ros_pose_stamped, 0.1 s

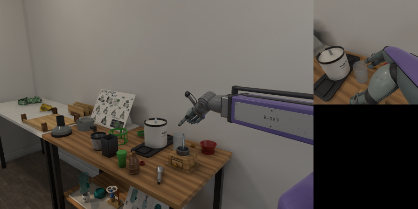R 729 -61 249, 60 30 -74, 44 -90 0, 79, tips 15 2 125, 24 96 121, 5 94 126, -9 31 90, -19 34 87. Base. Camera -45 641 596, 80 -55 -25, -57 -82 -1
pose: {position: {x: 0.7288, y: -0.0610, z: 0.2491}, orientation: {x: -0.909, y: -0.211, z: -0.349, w: 0.083}}
gripper: {position: 0.0786}
thumb: {thumb_x: 0.0147, thumb_y: 0.0016, thumb_z: 0.1251}
index: {index_x: 0.0237, index_y: 0.0964, index_z: 0.1213}
middle: {middle_x: 0.0054, middle_y: 0.0938, middle_z: 0.1258}
ring: {ring_x: -0.0089, ring_y: 0.0313, ring_z: 0.0896}
little: {little_x: -0.0191, little_y: 0.0339, little_z: 0.0873}
base: {forward: 0.0000, left: 0.0000, turn_left: 0.000}

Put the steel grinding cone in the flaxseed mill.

pose: {position: {x: 0.7287, y: -0.0609, z: 0.2489}, orientation: {x: -0.909, y: -0.212, z: -0.349, w: 0.083}}
gripper: {position: 0.0931}
thumb: {thumb_x: 0.0152, thumb_y: -0.0093, thumb_z: 0.1226}
index: {index_x: 0.0235, index_y: 0.1035, index_z: 0.1192}
middle: {middle_x: 0.0064, middle_y: 0.1044, middle_z: 0.1234}
ring: {ring_x: -0.0092, ring_y: 0.0308, ring_z: 0.0806}
little: {little_x: -0.0168, little_y: 0.0321, little_z: 0.0738}
base: {forward: -0.0002, left: 0.0000, turn_left: 0.000}
